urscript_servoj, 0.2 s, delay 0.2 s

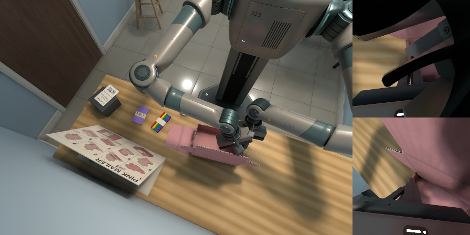R joints 80 21 -96 108 70 -57 64, 552 83 922, 13 45 -88, 48 -81 -34, 0. L joints 87 22 -117 127 47 -83 120, 517 88 873, 43 7 -90, 11 -99 -3, 10. Torso joints 755. Base. Camera 794 -88 1753, -35 -18 -92, -37 93 -5
servoj([1.3938, 0.3706, -1.6773, 1.8900, 1.2177, -0.9964, 1.1160]) # right
rq_move(255) # right
servoj([1.5187, 0.3913, -2.0421, 2.2104, 0.8260, -1.4440, 2.0943]) # left
rq_move(236) # left
set_torso([0.755])
set_base([0.000, 0.000, 0.0000])

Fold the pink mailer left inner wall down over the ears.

servoj([1.3937, 0.3722, -1.6708, 1.8906, 1.2226, -1.0006, 1.1102]) # right
rq_move(251) # right
servoj([1.5224, 0.3913, -2.0393, 2.2123, 0.8304, -1.4462, 2.0932]) # left
rq_move(239) # left
set_torso([0.753])
set_base([0.000, 0.000, -0.0001])
